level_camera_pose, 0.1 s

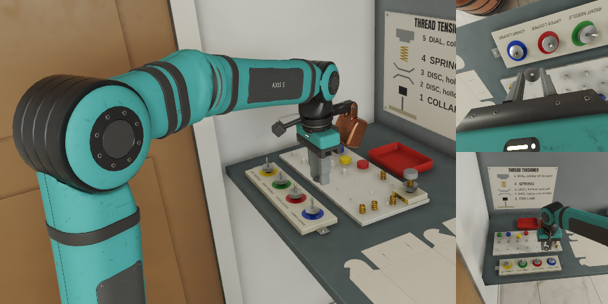R 140 513 887, 0 100 0, -34 0 94, 31. Camera 600, -6 43 90, 99 14 0
R535628472500600500466500594031

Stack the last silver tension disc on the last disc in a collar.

R529630462500600500466500594025
